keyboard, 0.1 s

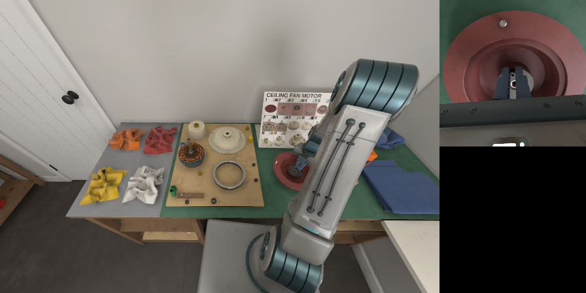R 387 669 430, 0 100 0, 60 0 -80, 8. Base. Camera 717, 0 77 64, 100 0 0

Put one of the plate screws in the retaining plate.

> a1 z15
